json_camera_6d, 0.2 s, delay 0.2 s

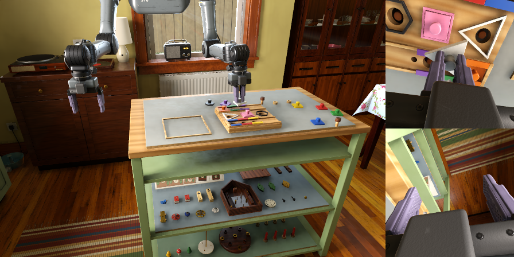R -409 -77 1033, 1 89 45, -100 4 -5, 94. L 216 -136 1214, 7 91 40, -98 14 -16, 18. Base. Camera 542, -1 -89 -45
{"right": {"position": [-0.409, -0.077, 1.033], "rotation": [0.065, 0.453, -0.889, -0.998, 0.038, -0.053], "gripper": 0.094}, "left": {"position": [0.216, -0.136, 1.214], "rotation": [0.204, 0.380, -0.902, -0.977, 0.144, -0.160], "gripper": 0.018}, "base": [0.000, 0.000, 0.000]}

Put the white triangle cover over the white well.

{"right": {"position": [-0.410, -0.077, 1.033], "rotation": [0.065, 0.453, -0.889, -0.998, 0.039, -0.053], "gripper": 0.094}, "left": {"position": [0.171, -0.093, 1.190], "rotation": [0.195, 0.366, -0.910, -0.978, 0.142, -0.152], "gripper": 0.014}, "base": [0.000, 0.000, 0.000]}
